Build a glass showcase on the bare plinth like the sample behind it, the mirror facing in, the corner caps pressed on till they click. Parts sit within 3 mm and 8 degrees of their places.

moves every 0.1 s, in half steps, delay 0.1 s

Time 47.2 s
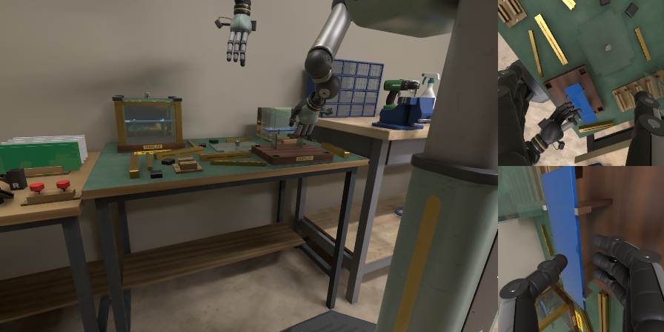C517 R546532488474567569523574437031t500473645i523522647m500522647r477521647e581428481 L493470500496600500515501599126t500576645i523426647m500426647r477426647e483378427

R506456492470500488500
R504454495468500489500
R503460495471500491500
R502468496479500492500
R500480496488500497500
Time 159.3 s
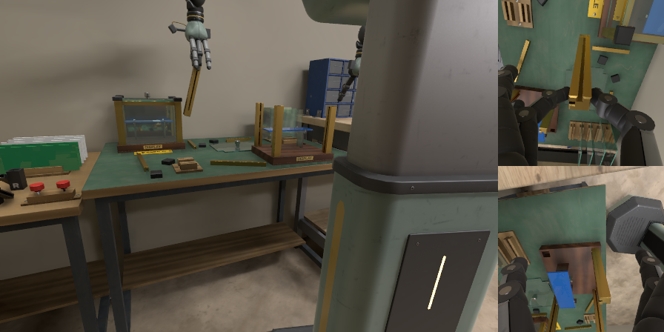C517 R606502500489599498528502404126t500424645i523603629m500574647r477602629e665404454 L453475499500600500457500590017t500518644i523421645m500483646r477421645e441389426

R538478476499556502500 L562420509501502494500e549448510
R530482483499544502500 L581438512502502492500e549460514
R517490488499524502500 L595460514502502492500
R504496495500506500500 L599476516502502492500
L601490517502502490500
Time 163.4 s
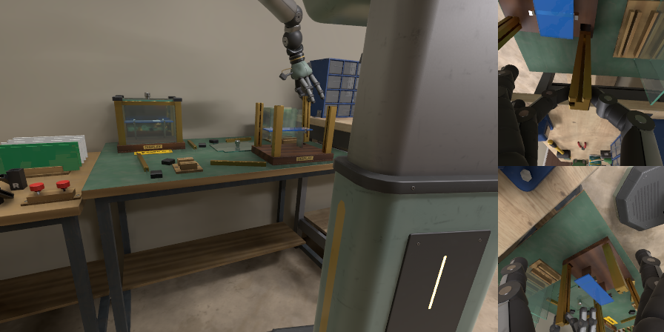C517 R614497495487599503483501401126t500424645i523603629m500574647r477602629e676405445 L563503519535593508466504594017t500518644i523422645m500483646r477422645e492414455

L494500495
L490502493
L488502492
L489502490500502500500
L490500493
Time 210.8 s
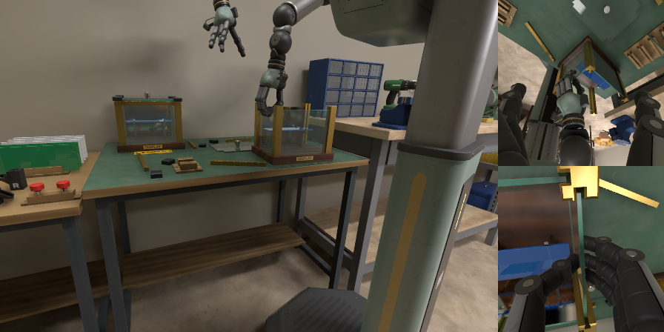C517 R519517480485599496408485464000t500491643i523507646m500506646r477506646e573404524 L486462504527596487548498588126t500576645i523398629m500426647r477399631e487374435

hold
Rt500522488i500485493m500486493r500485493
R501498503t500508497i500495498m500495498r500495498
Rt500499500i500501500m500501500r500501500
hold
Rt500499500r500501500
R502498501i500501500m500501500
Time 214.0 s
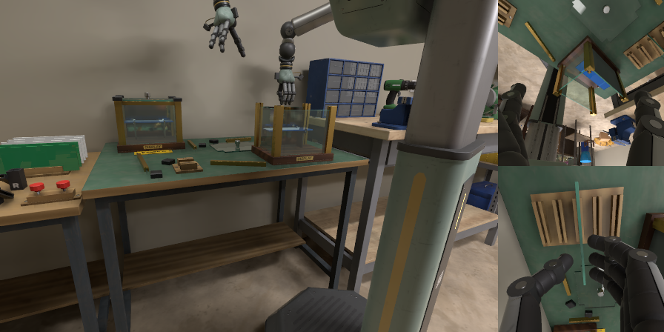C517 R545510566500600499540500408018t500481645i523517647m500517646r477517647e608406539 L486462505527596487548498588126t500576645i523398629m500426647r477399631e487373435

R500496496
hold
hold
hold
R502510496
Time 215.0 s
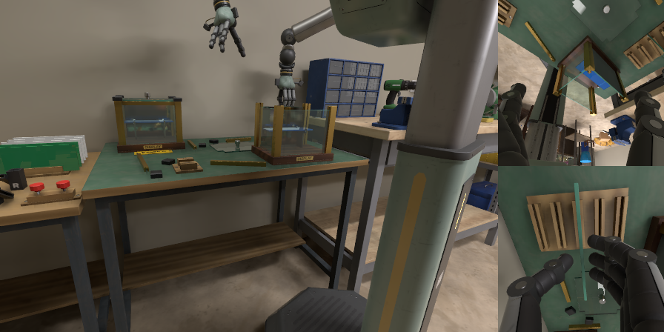C517 R546518566500600500540500408018t500481645i523517647m500517646r477517647e607410540 L486462505527596487548498588126t500576645i523398629m500426647r477399631e487373435

R500522496
hold
hold
hold
hold
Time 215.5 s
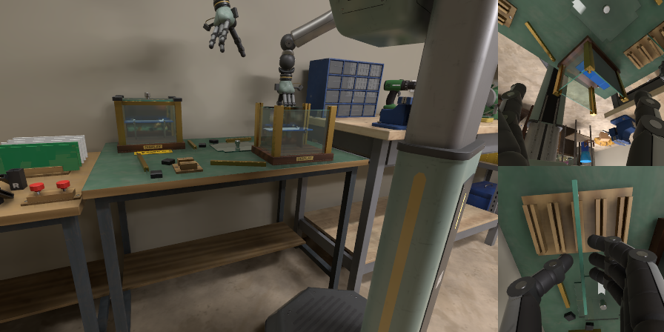C517 R546522566500600500540500408018t500481645i523517647m500517646r477517647e606414540 L486462505527596487548498588126t500576645i523398629m500426647r477399631e487373435

R499498497t500504500i500496500m500497500r500496500
R499500497t500506500i500495500m500495500r500495500
Ri500495500r500495500
Rt500506500i500495500m500495500r500494500
Rt500506500i500495500m500495500r500494500
Rt500506500i500495500m500495500r500494500
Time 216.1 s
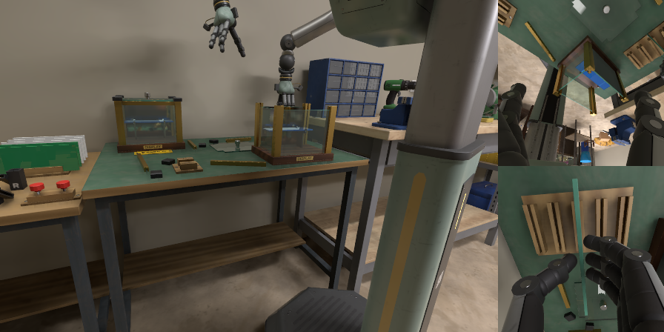C517 R546522566500600500540500408008t500487645i523512647m500512647r477511647e606414540 L486462505527595487548498588126t500576645i523398629m500426647r477399631e487373435

Rt500506500i500495500m500495500r500494500
Rt500500499i500499500m500495500r500499500
Rt500508496i500496498m500497498r500495497
Rt500521488i500489495m500491495r500488494
R502494496t500533479i500483491m500485492r500482491
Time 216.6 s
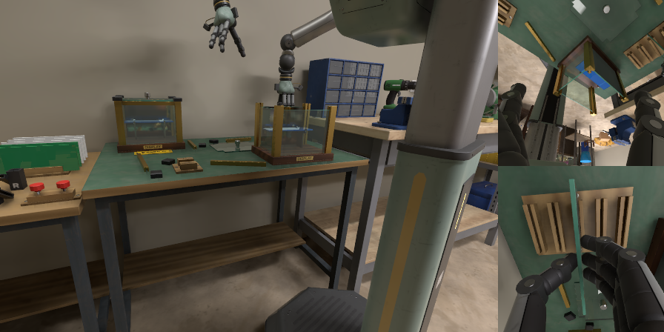C517 R546522566500600500540500408001t500489646i523508647m500507647r477508647e606414540 L486462505527596487548498588126t500576645i523398629m500426647r477399630e487373435

R502470496t500534476i500482490m500483491r500481490
R499444497t500533477i500481490
R499420497t500532478
R502406496r500480490
R500396496
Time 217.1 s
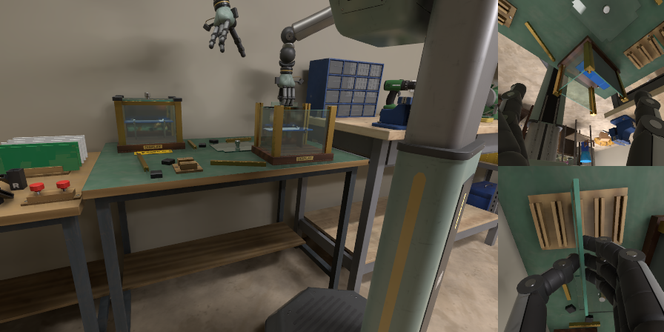C517 R546512566499600500540500408000t500492644i523507646m500507646r477507647e609408539 L486462505527595487548498588126t500576645i523398629m500426647r477399630e487373435

R499390497e497442488
R500388496499498497500e494440484
R503388488499494497500e498442481
R509398471499484497500e503432475
R515402454499472497500e511426472
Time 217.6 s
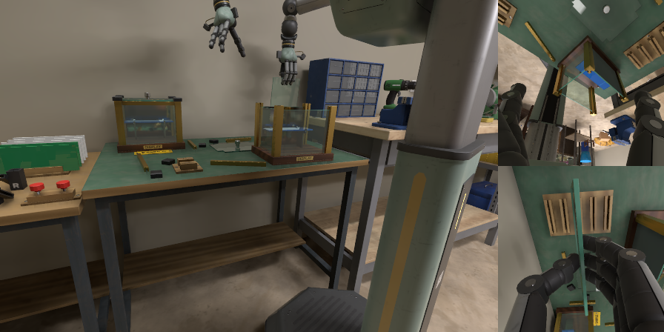C517 R546484565500600500542500409000t500492644i523507646m500507646r477507647e612393536 L486462505527595487548498588126t500576645i523398629m500426647r477399630e487374435

R522418431500458496500e519428469
R528440414498446495500e525440470
R532462405496438494500e526460477
R532476400495432496500e527472484
R531488397494432495500e524480487
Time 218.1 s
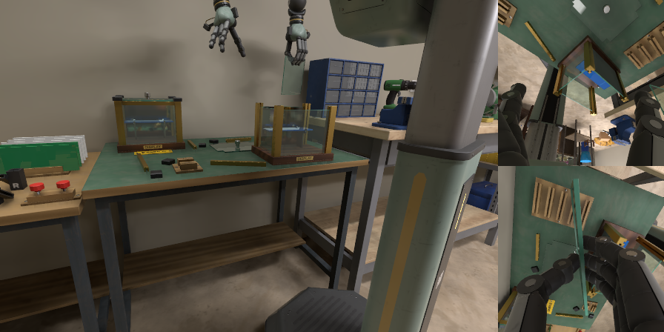C517 R553465547504600500576497435000t500492644i523507646m500507646r477507647e620375529 L486462505527595487548498588126t500576645i523398629m500426647r477399630e487374435

R533496398494434495500e516484490
R532498396494432495500e513486491
R532498396491432496500e510486489
R532500396491432496500e503486488
R531500402491436496500e498486490
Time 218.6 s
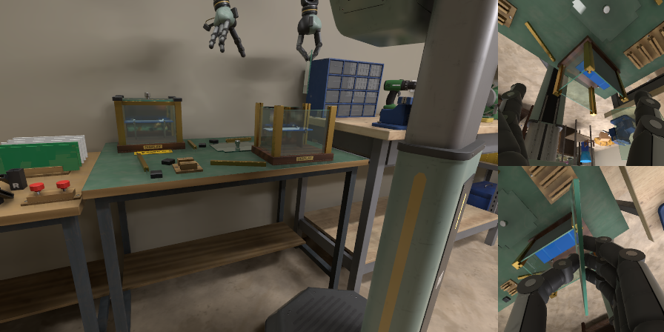C517 R562464519508600499600492495000t500492644i523507646m500507646r477507647e627370525 L486462505527595487548498588126t500576645i523398629m500426647r477399630e487374435

R524504421493448497500
R515510445495464497500
R507510472496482498500
R501506489
R499504497
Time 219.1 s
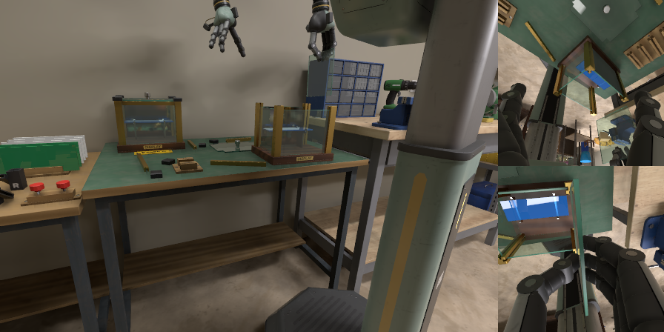C517 R568466501512599499593489536000t500492644i523507646m500507646r477507647e626368524 L486462505527596487548498588126t500576645i523398629m500426647r477398630e487374435

R499504497
hold
hold
hold
R503504495
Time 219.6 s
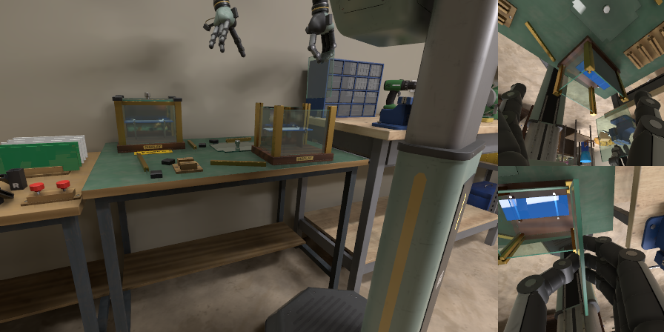C517 R568467501512599498593490536000t500492644i523507646m500507646r477507647e625369524 L486462505527595487548498588126t500576645i523398629m500426647r477398630e487374435

R504510491498502499500
R505514489
R504512491
R503508493
R503506495
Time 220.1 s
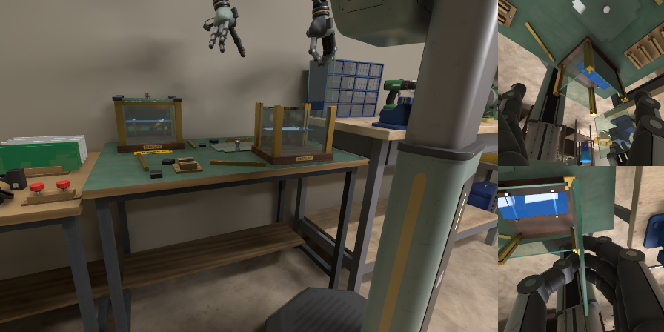C517 R569470500512599497593490536000t500492644i523507646m500507646r477507647e625370526 L486462505527595487548498588126t500576645i523398629m500426647r477398630e487374435

R501508498
R500510500
R497512501
R498514499
R500512496504500502500t500531479m500482491r500480489
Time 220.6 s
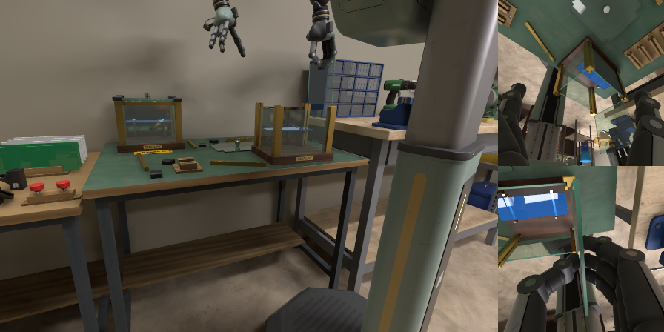C517 R569474500512599497593490535000t500492644i523507646m500507646r477507647e623372527 L486462505527596487548498588126t500576645i523398629m500426647r477398630e487374435

R502506490505500503500
R502502490
hold
hold
hold
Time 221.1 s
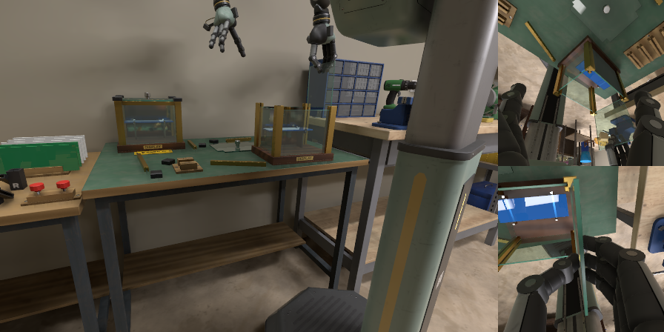C517 R569476499511599499593490535000t500492644i523507646m500507646r477507647e622373527 L486462505527596487548498588126t500576645i523398629m500426647r477398630e487374435

R502514492504500502500e489500499
R504534486507498503500
R504556486507498503500
R501572494504500502500
R499578497
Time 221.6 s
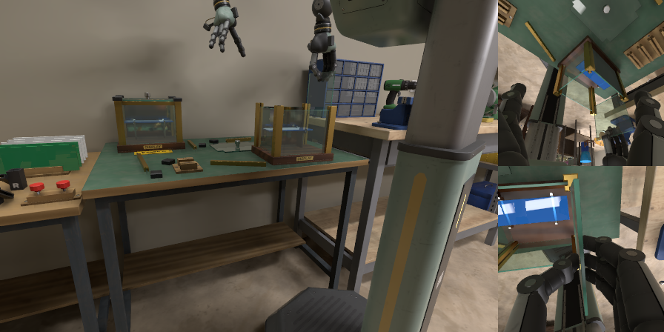C517 R569486498509600503593490536000t500492644i523507646m500507646r477507647e618375529 L486462505527596487548498588126t500576645i523398629m500426647r477398630e487374435

R499582497
R500580496e465576528
R501580494
R500570496e479572521
R500556496e490570517
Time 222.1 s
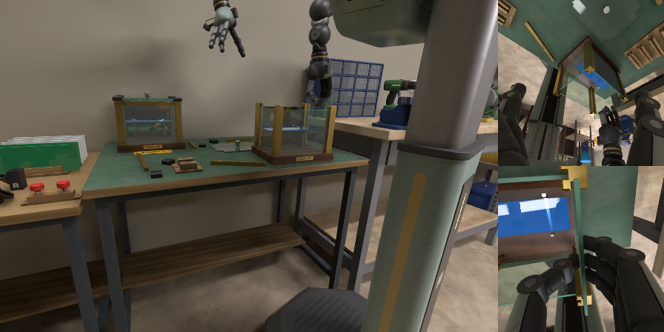C517 R569509498510599503593490535000t500492644i523507646m500507646r477507647e606393536 L486462505527596487548498588126t500576645i523398629m500426647r477398630e487374435

R500540496e497554512
R499524497
R500510496
hold
hold
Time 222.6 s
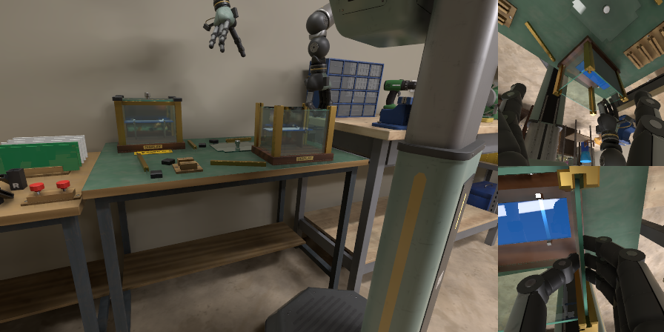C517 R569517498510599504593490535000t500492644i523507646m500507646r477507647e604405538 L486462505527596487548498588126t500576645i523398629m500426647r477398630e487374435

R499500497
hold
Li500504503r500502502
Li500513510r500511509
Li500522514r500517512
Rt500530480 Li500524514r500521513
Lr500516508
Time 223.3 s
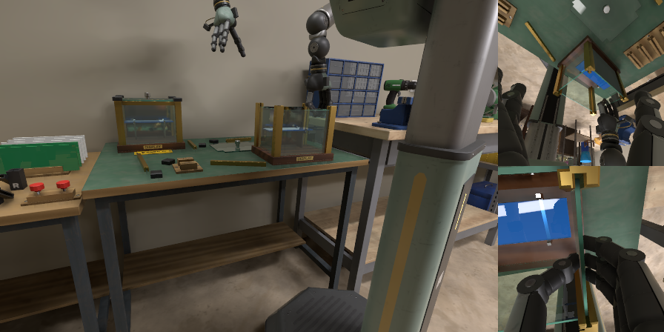C517 R569517498510599504593490535000t500492644i523507646m500507646r477507647e605405538 L486462505527596487548498588126t500576645i523413640m500426647r477411640e487374435

Lr500512505
hold
hold
Rt500524486i500485492m500486493r500484492 L482520482496482503500t500498500i500503500m500502500r500503501
R499498497t500508496i500495498m500495498r500494498 L461544466491462509500t500494500i500506500m500505500r500506500e456530490
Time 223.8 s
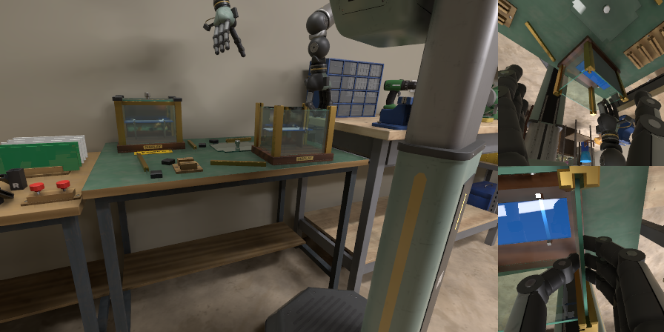C517 R569517498510599504593490535000t500492644i523507646m500507646r477507647e605405538 L486463504527596488546499589126t500576645i523426647m500426647r477425646e487374435

R497498496t500499500i500501500m500501500r500501500 L444560454490448513500t500491500i500508500m500508500r500509500e436548481
L436568448487438514500t500490500i500509500m500510500r500510500e430556471
Rm500501500r500501500 L435570445487436514500t500490500i500510500m500511500r500510500e437550466
R500498496t500499500i500500499 L437568446489434515500t500492500i500511500m500510500r500510500
Rt500497499i500502499m500502499r500502499 L437570446490434515500t500493500i500511500m500510500r500511500
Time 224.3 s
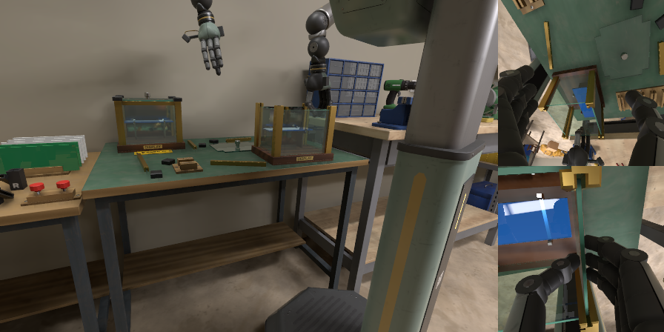C517 R569517498510599503593490535002t500490645i523510647m500510647r477510647e604405538 L470480492522597490493512599106t500563646i523439647m500440647r477439647e471385428

R501494498t500492500i500506499m500506499r500507499 L439568447491436514500t500494500i500511500m500510500r500511500
R501472498t500489501i500511500m500511500r500512499 L438570444491434514500t500494500i500511500m500510500r500511500
R503448504499502502500t500488501i500512501m500512501r500512500 L435570445492432512500t500493499i500511500m500510500r500511500
R506438516496514505500t500487500i500511500m500512500r500511500 L437570446494434513500t500492499i500511500m500511500r500511500
R508440530491526509500t500487500i500511500m500511500r500511500 L439570447494434513500t500491500i500511500m500511500r500512500
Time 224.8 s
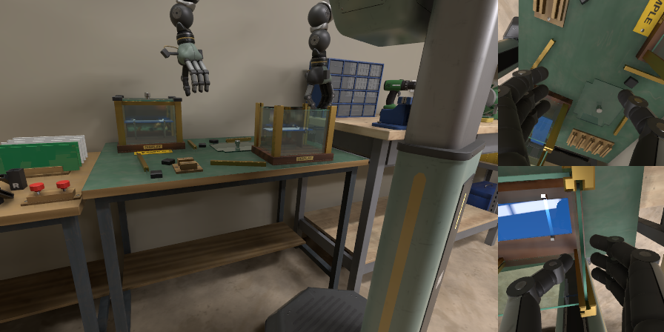C517 R569510499508600503594491533024t500479645i523521647m500521647r477521646e607401538 L452500478515599494435515574082t500554646i523456647m500454647r477455647e457398415

R511446543486536511500t500487500i500511500m500512500r500511500 L440570449494432513500t500491500i500512500m500511500r500512500
R511454552482542509500t500487500i500512500m500512500r500512500 L440570449497432512500t500490500i500512500m500511500r500512500
R510458553480544508500t500487500i500512500m500512500r500512500 L438568448497434512500t500490500i500512500m500512500r500512500e477562460
R508458553480544508500t500487500i500512500m500512500r500512500 L435570445498434510500t500491500i500512500m500512500r500512500e483560465
R507456550480544506500t500487500i500512500m500512500r500512500 L434572444499432511500t500490500i500506500m500506500r500506500
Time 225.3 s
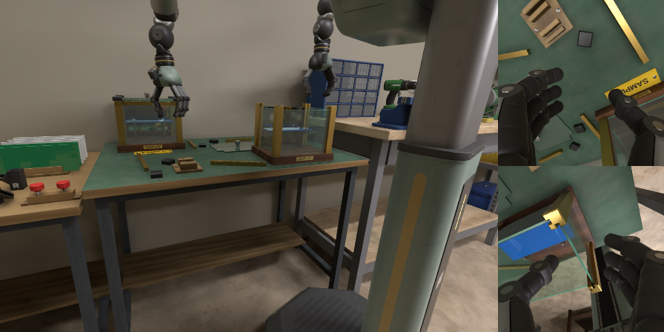C517 R571497510499599488600502502055t500464645i523535646m500536646r477535647e637398537 L436518466508600496404509526056t500543645i523471647m500469647r477471647e450413404

R508458548480540504500t500487500i500512500m500512500r500512500 L436570448499432511500t500489500i500505500m500506500r500505500
R507464541483534503500t500487500i500512500m500512500r500512500 L440568449500434509500t500488500m500504500
R505474531486526502500t500487500i500512500m500512500r500512500 L442570450503438508500t500487500
R503486517493514501500t500487500i500512500m500512500r500512500 L456560462503454508500t500496499i500503499m500504499r500503499
Rt500487500i500511500m500512500r500511500 L471548473502470505500t500491497i500506498m500506498r500505498
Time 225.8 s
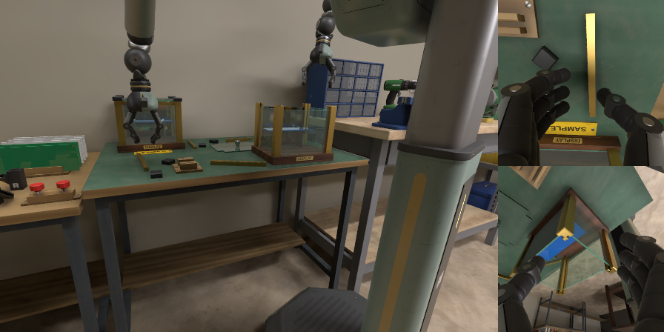C517 R572487523487595473594503466094t500444645i523555647m500556647r477555647e653402534 L417540451501600500408501460030t500527646i523479647m500479647r477479647e448427396

R501498498500500500500t500487500i500511500m500511500r500511500 L488524488501486503500t500497500i500500499m500500499r500500499
Ri500511500m500511500r500511500 L498506495t500495499i500501500m500501500r500501500
Rt500493501i500510500m500509500r500510500 Lt500490497i500503499m500503499r500503499
Rt500493500 Lt500500501i500498501m500499501r500498501
Rt500495499 L501498498t500502501m500498501
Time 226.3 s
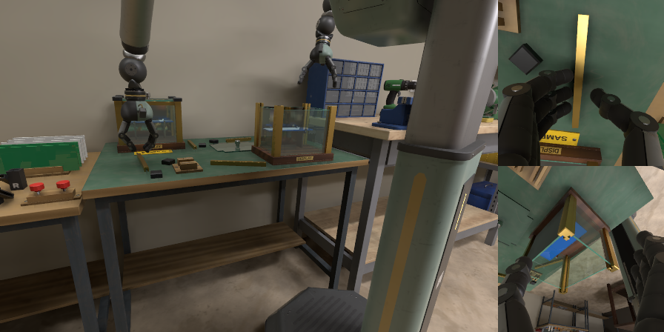C517 R572487523487595472594503465126t500429646i523573647m500573647r477573647e654402533 L414544449500600500413500451018t500519643i523483646m500483646r477483645e448432395

hold
L500510504m500498500
L498528514
L497532516
Rt500499500 L498518510
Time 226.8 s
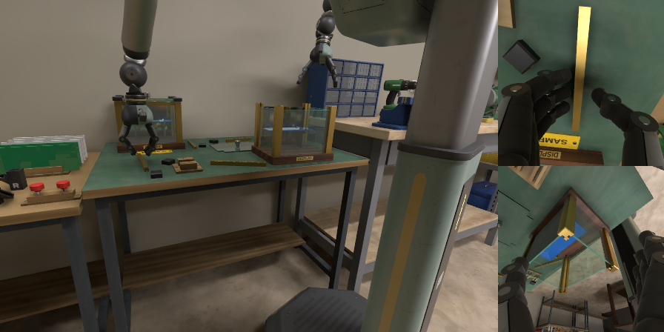C517 R572487523487595472594503466126t500425645i523574647m500574647r477574647e654402533 L414549451500600500413500451024t500522645i523480647m500480647r477480647e449434398

L499518502502498501500
L501534498
L502536496
L504518497
hold
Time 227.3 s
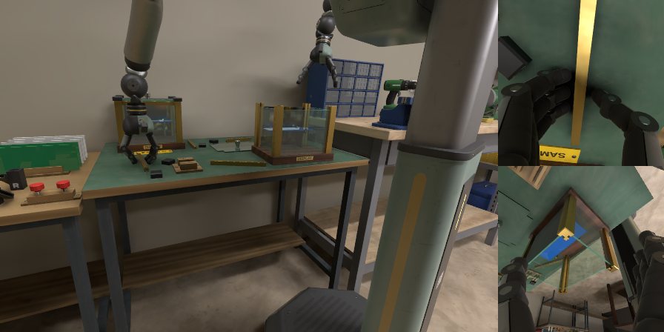C517 R572487523487595472594503466126t500424645i523574647m500574647r477574647e654402533 L413555452500600501413500451025t500522645i523480646m500480646r477480646e451440402

hold
hold
L501502498t500497500i500503500m500503500r500503500
L501500498t500495500i500504500m500504500r500504500
L501498498
Lt500495500i500504500m500504500r500504500
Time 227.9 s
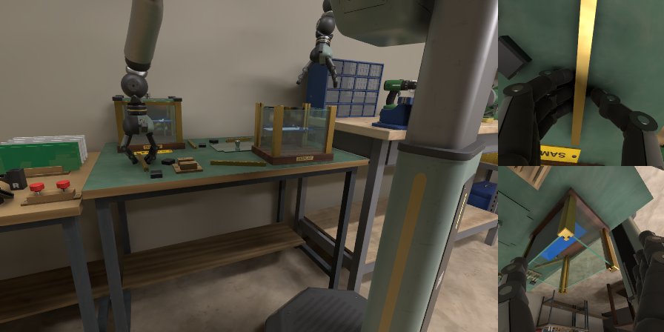C517 R572487523487595472594503466126t500424645i523574647m500574647r477574647e654402533 L413555452500600501413500451020t500520645i523483646m500482646r477483646e451440402

Lt500495500i500504500m500504500r500504500
Lt500495500i500504500m500504500r500504500
Lt500495500i500504500m500504500r500505500
Lt500498500i500505500m500504500r500505500
L503494499t500499500i500501500m500499500r500501500
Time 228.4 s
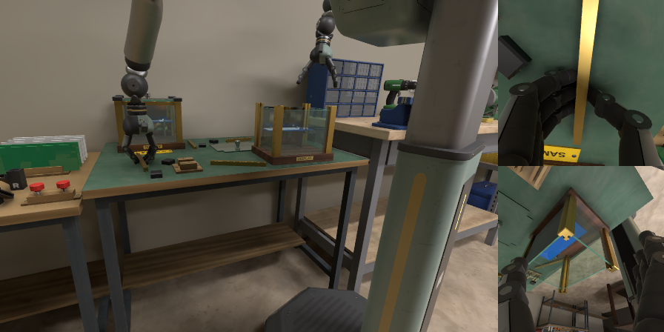C517 R572487523487595472594503466126t500424645i523574647m500574647r477574647e654402533 L413555452500600501413500451011t500515645i523487647m500487647r477487647e451440402

L503472499t500490496i500504498m500504498r500504498
L501442498t500480490i500509496m500509496r500508496
L499412497t500474486i500513494m500513495r500513494e484440482
L503398499e485438480
L503390499i500514494m500513494r500514494e488438479
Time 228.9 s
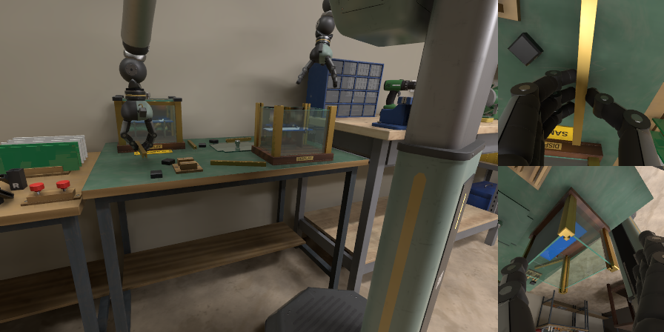C517 R572487523487595472594503466126t500424645i523574647m500574647r477574647e654402533 L413541452499600501413500451007t500513644i523488646m500488646r477488646e449432398

L505392498
L511392501499504497500t500477488
L520398500499508497500
L539402507498514499500
L560414509498520499500
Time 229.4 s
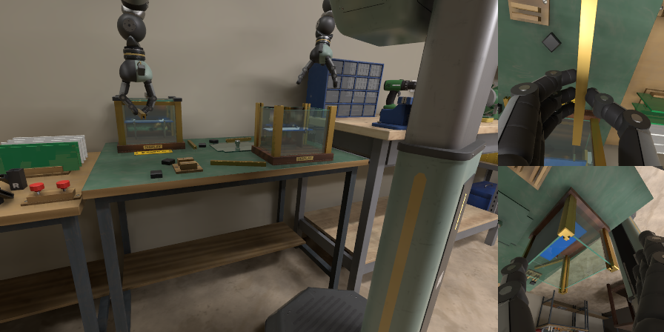C517 R572487523487595472594503466126t500424645i523574647m500574647r477574647e654402533 L416512452500600501411500455007t500513644i523488646m500488646r477488646e446416389

L580434509499526497500e504456491
L592452511499532497500e507450494
Re494492499 L600472512499534497500e506468507
L607484513499536497500e504484511
L605494512500536496500e503494517
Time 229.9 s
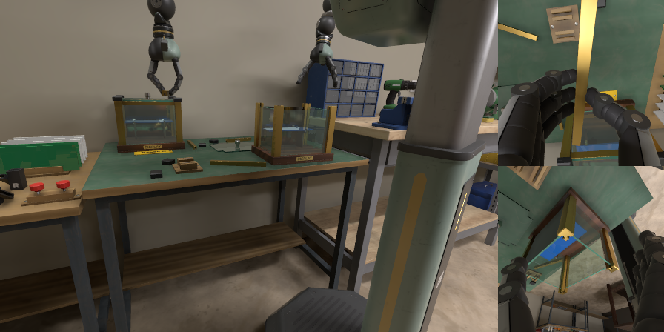C517 R572487523487595472594503466126t500424645i523574647m500574647r477574647e654401533 L440499455501600500402501481007t500513644i523488646m500488646r477488646e447404386

L609498514500538496500e504494524
L609498514500538496500e505494531
L605496512502536496500e509492537
L606498510501536498500
L606498510499536497500
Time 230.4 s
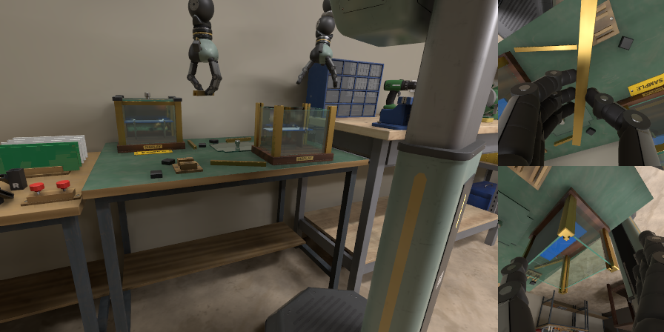C517 R572487523487595472594503466126t500424645i523574647m500574647r477574647e653401533 L469499459503600499401503516007t500513644i523488646m500488646r477488646e449402392

L607498513500538496500
L605498512502538496500
L603498511502536496500
L606498510500536496500e527494568
L608498511502536496500e537492575
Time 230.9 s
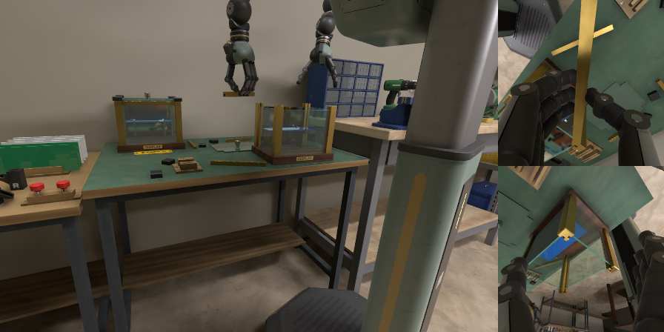C517 R572487523487595472594503466126t500424645i523574647m500574647r477574647e653401533 L498499463504600498413505550007t500513644i523488646m500488646r477488646e453401407

L605496512502536496500
L605498512502538496500
L604498510502538496500
L602498509502536496500
L606498510502536496500
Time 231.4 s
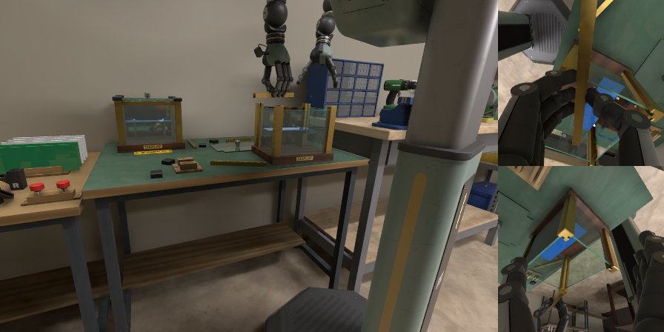C517 R572487523487595472594503466126t500424645i523574647m500574647r477574647e653401533 L527499467506600497436506577007t500513644i523488646m500488646r477488646e465400428

L605500512502536496500e569500570
L597500511502534496500e571496560
L577506506502528496500
R500498496 L552510503501518498500
L526510501501510498500
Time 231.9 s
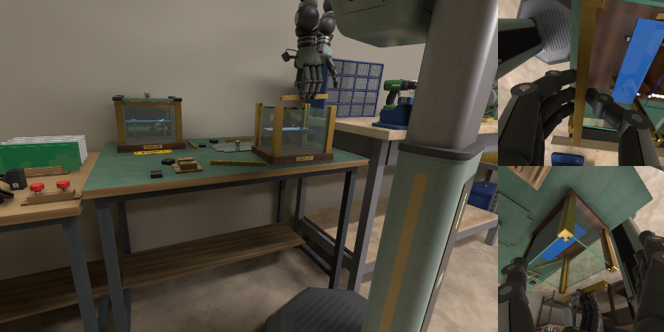C517 R573487523487595472594503466126t500424645i523574647m500574647r477574647e653401533 L552500470507600496462507592007t500513644i523488646m500488646r477488646e483400446

L507506499
hold
hold
hold
hold
